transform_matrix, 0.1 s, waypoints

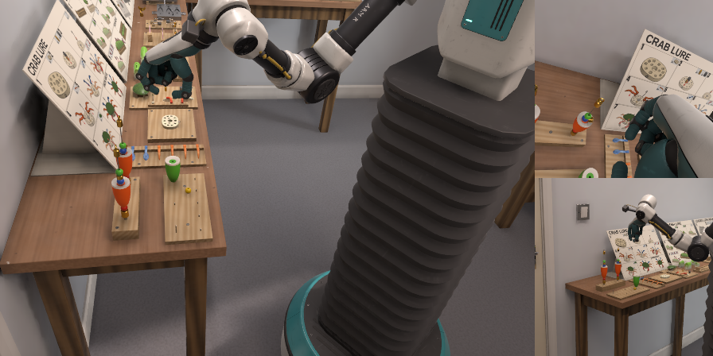R 486 -408 245, 5 4 -100, 47 -88 -1, 15, tips 17 26 106, 17 68 107, 7 44 74, -10 41 66, -21 39 60. Base. Camera 949 247 691, -61 -49 -62, -69 72 10
matrix: 0.879 0.474 0.052 0.486 0.472 -0.881 0.039 -0.408 0.064 -0.010 -0.998 0.245; gripper: 0.015; thumb: 0.017 0.026 0.106; index: 0.017 0.068 0.107; middle: 0.007 0.044 0.074; ring: -0.010 0.041 0.066; little: -0.021 0.039 0.060
base: 0.000 0.000 0.000

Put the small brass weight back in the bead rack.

matrix: 0.844 0.524 0.114 0.490 0.517 -0.851 0.090 -0.424 0.145 -0.017 -0.989 0.228; gripper: 0.009; thumb: 0.018 0.031 0.104; index: 0.018 0.063 0.105; middle: 0.007 0.044 0.073; ring: -0.010 0.041 0.065; little: -0.021 0.039 0.059
